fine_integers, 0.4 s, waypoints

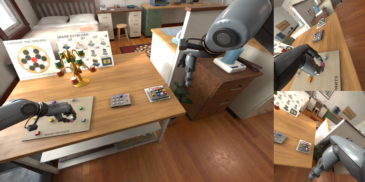R 493 -153 1142, 0 0 -100, 100 0 0, 96, tips 17 -13 122, 29 106 124, 6 107 125, -18 107 121. L 419 385 863, 2 -3 -100, -75 66 -4, 2, tips 16 -34 124, 25 -60 125, 6 -44 72, -13 -40 64. Camera 130 6 1405, 69 5 -72, 7 -100 0
49273,-15347,114211,-22204,-22222,-1,9600,1684,-1268,12194,2906,10595,12350,560,10699,12462,-1797,10678,12109,41904,38503,86348,-12855,28600,-578,194,1613,-3363,12354,2470,-6039,12500,560,-4374,7180,-1315,-4011,6406

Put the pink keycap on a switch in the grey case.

49328,-15387,114178,-22209,-22204,6,9600,1682,-1267,12194,2905,10594,12350,560,10697,12462,-1797,10676,12109,51258,24933,88126,-10348,29636,-610,0,1719,-3700,12286,2475,-5694,12408,560,-4371,7218,-1313,-4012,6396
